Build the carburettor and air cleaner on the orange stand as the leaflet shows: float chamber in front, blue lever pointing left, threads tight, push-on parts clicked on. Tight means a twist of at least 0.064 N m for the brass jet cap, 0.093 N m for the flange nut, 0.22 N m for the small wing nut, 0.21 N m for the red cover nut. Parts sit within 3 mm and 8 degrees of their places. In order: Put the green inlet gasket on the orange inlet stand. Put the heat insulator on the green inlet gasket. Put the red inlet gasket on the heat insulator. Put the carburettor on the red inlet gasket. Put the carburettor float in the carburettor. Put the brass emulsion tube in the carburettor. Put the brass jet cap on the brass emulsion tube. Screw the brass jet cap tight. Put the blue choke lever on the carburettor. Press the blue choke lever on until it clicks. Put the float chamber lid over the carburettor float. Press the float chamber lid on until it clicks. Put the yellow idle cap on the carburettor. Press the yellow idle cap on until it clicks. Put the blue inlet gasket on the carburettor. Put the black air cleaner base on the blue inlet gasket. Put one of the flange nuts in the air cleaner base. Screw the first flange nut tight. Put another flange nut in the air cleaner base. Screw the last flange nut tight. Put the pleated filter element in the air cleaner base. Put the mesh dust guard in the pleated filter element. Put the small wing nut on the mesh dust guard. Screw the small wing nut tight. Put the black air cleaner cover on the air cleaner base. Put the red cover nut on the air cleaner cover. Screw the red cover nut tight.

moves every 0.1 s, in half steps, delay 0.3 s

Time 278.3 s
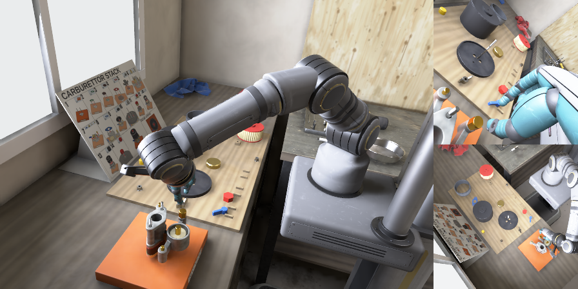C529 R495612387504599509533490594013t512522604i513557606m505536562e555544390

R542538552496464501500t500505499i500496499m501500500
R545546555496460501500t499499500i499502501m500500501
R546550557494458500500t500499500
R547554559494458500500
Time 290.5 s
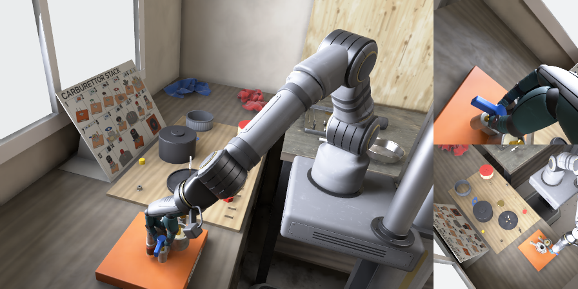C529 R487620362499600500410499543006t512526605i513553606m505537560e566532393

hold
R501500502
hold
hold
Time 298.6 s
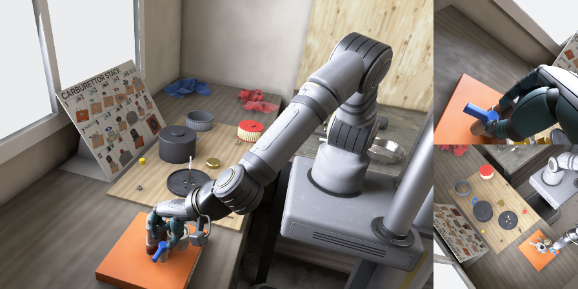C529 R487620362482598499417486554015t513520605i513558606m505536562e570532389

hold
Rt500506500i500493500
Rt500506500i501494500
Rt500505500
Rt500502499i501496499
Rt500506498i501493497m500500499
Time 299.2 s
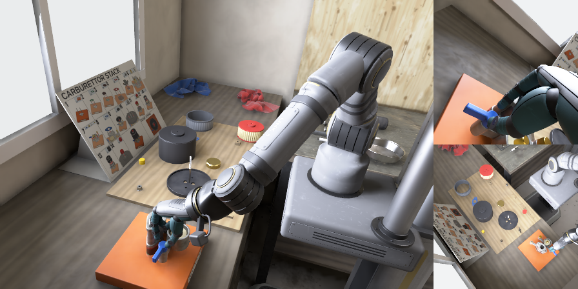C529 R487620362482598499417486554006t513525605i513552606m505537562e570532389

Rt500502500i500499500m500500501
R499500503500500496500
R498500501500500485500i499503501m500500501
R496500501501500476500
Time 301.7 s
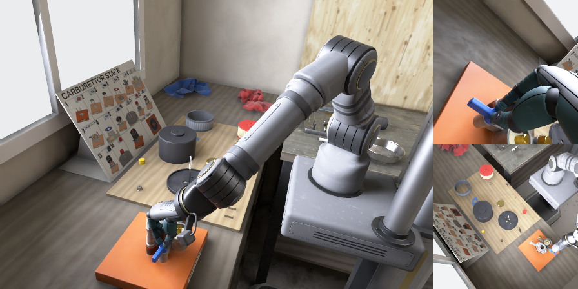C529 R487622362499600500415499553000t513531605i514546605m505537563e565534390

hold
Rt500502500
R500516500
R502508499t500503500
R501492502i499503501
R501474502t500499500i499506501
R499462503t500492499i499512500
R499456503t500485500i499515499
R501464502t500485500i500512499
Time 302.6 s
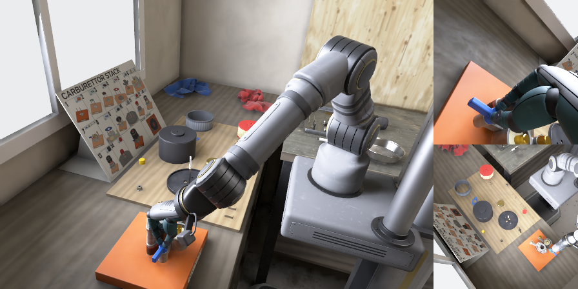C529 R488621362500600500415499553000t513532605i513547606m505537563e565534391

R501476502
hold
hold
hold
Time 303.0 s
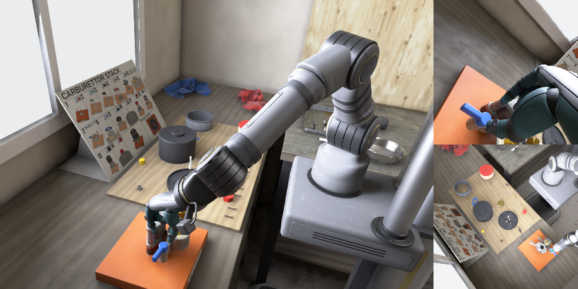C529 R487616362500600500415500553018t513519604i513562605m505537563e566532392

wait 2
R499508487
R498516473
R498530456
R498540451
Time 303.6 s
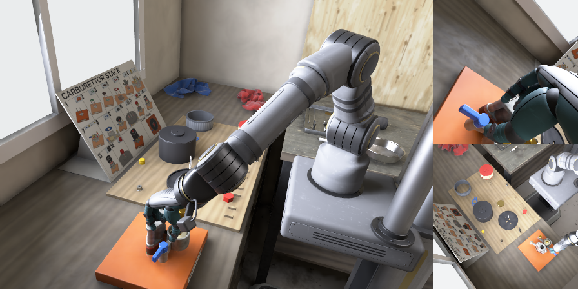C529 R487614362500600500415500553022t512515604i513563605m505537563e567531393

R498546462498500501500
R498544479
R500530494
R500516500
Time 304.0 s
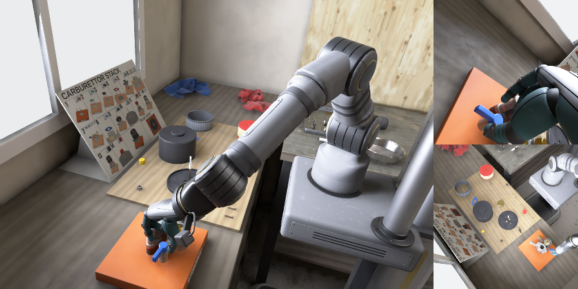C529 R487618356500600501415500553022t512515604i513563605m505537563e565535389

hold
hold
hold
hold
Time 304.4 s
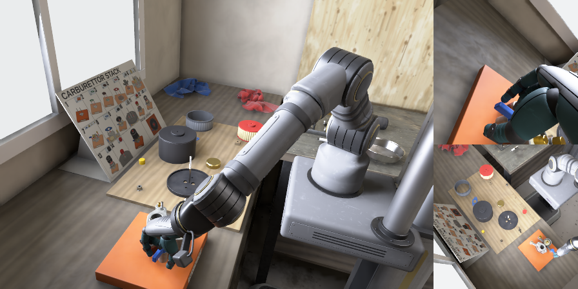C529 R487624353500600500415500553022t512515604i513563605m505537563e563538387

hold
R501500502
R503500501
R504500499
R504498499
R504498499
R504498500
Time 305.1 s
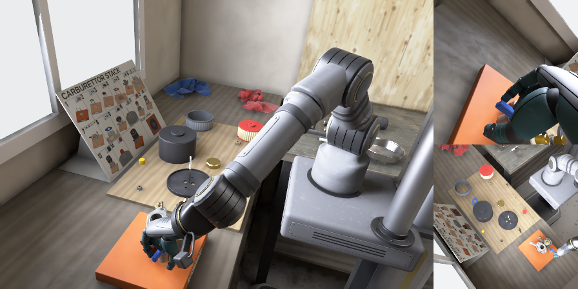C529 R487624353500600500415500553022t512515604i513563605m505537563e563539386

R506500500
hold
Ri500499500
hold
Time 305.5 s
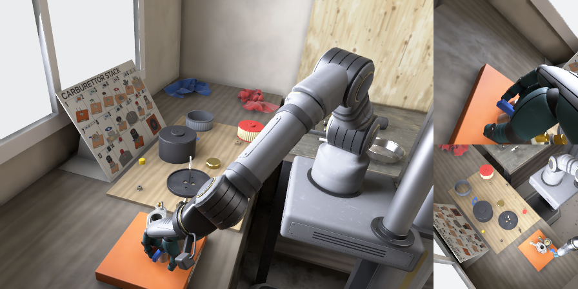C529 R488624353500600500415500553022t512515604i513564605m505537563e564538386

Ri500498500
Ri500497500
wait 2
Ri500497500
R504498500
hold
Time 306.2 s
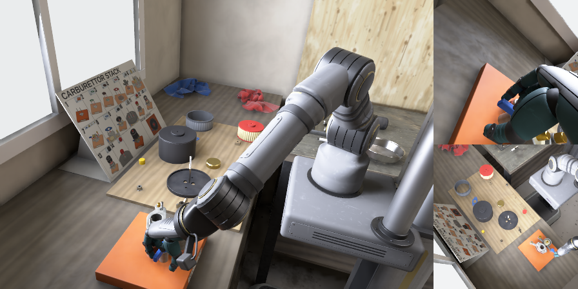C529 R488624353500600500415500553023t512515604i513564605m505537563e564538386

R506498500i500496500
R506500500
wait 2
R501498502i500493499
hold
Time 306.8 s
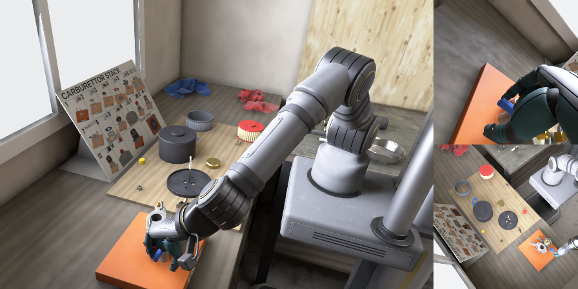C529 R489624353500600500415500553023t512515604i512565606m505537563e564538386

hold
Ri501493499
Ri501492499
hold
hold
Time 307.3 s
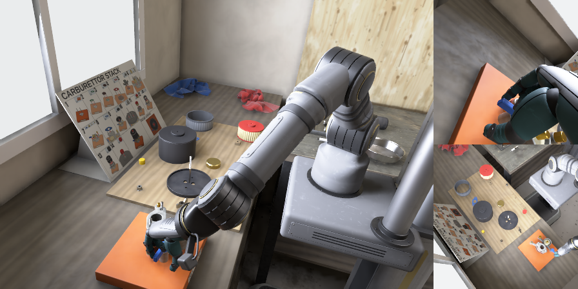C529 R489624353500600500415500553023t512515604i513565605m505537563e564538386

R504500499
R506500498
Ri500492499
R508500499
R510500498i500491499
Ri501490499
hold
R501498502500500500500i501488498
hold
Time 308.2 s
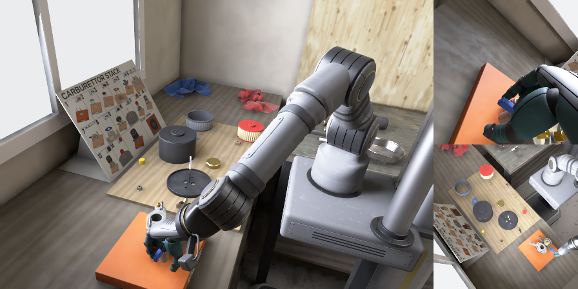C529 R489624353499600500415500553023t512515604i512566606m505537563e564538386

Ri501487498
Ri501488498
hold
hold
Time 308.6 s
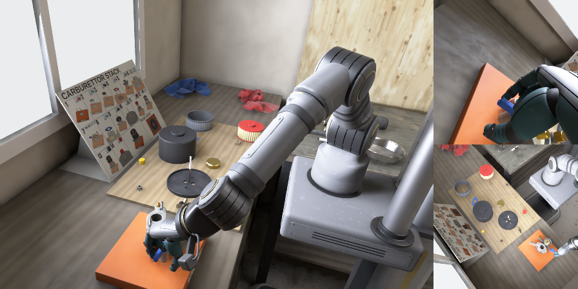C529 R489624353499600500415499553023t512515604i513565605m505537563e564538386

Ri501488498
R500500500
R496498501
R496494501
R498486501
R502470499
R502452499i500492498
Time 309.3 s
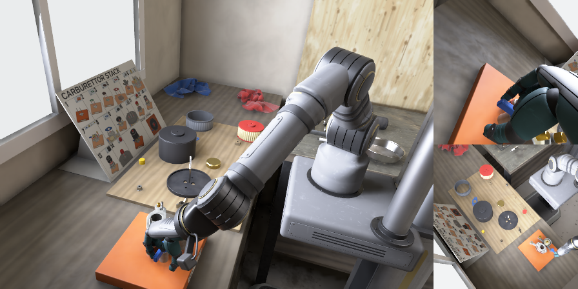C529 R488624353499600500415499553022t512515604i513562605m505537563e564538386

R502440499i500493498
R501438502i500499500
R499450503i499507502
R499464503i499508502
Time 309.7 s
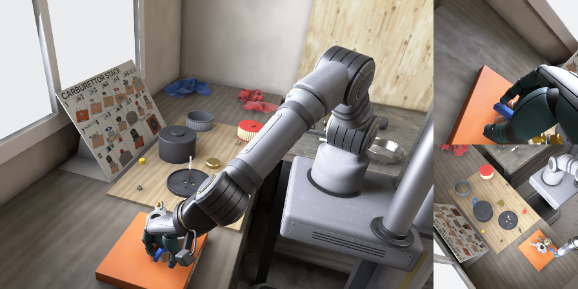C529 R488621353500600500415500553019t512515604i513557604m505537563e564537387

R499478503i500506501
Ri500503500
Ri500502500
hold
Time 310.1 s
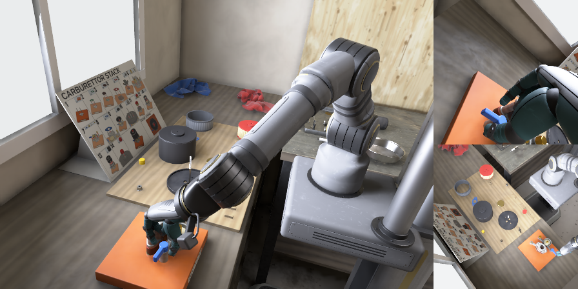C529 R488613353499600500415500553020t512515604i513560605m505537563e566534389

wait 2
Rt500497501i501504501m500500503
Rt500489501i502512501m499504518
Rt500481500i504520500m499520535
Rt500478498i506520498m500546537
